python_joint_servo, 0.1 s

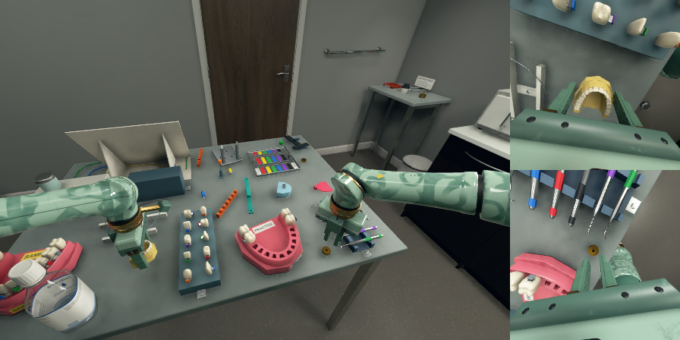R joints 92 34 -111 87 -114 80 -114, 497 -195 74, -1 0 -100, -57 -82 1, 18. L joints 80 61 -97 104 104 -88 3, 427 325 72, -1 1 -100, -93 -37 1, 67. Torso joints 395. Base. Head 3 37. Camera 130 5 587, 80 5 -60, 6 -100 0
right.servo_j([1.605, 0.588, -1.940, 1.521, -1.982, 1.401, -1.987])
right.gripper.move(0.018)
left.servo_j([1.403, 1.058, -1.693, 1.819, 1.818, -1.539, 0.059])
left.gripper.move(0.067)
torso.move(0.395)
base.move(0.000, 0.000, 0.000)
head.move(0.060, 0.646)

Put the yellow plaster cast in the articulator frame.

right.servo_j([1.657, 0.615, -1.934, 1.582, -1.987, 1.432, -1.971])
right.gripper.move(0.019)
left.servo_j([1.457, 1.090, -1.690, 1.875, 1.851, -1.578, 0.092])
left.gripper.move(0.064)
torso.move(0.379)
